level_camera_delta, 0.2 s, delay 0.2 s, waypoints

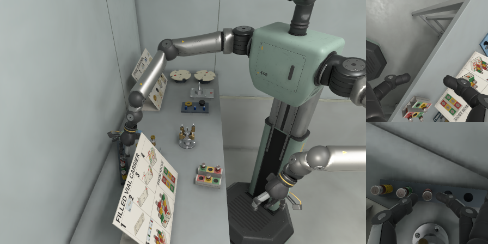R -310 882 865, -35 92 -17, -43 0 90, 31, tips 0 -25 145, 23 103 128, 0 23 147, -23 102 129. L 277 824 528, -45 88 -13, -79 -46 -41, 54, tips 0 37 133, 23 -102 129, 0 -35 134, -23 -103 129. Base. Camera 1808, -1 62 79, 100 1 0

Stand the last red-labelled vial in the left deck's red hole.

R500510500500499501485t500508500i500500501m500493500r500501500 L500500500500500500501t500501500i500500500m500500500r500500500 B500500500
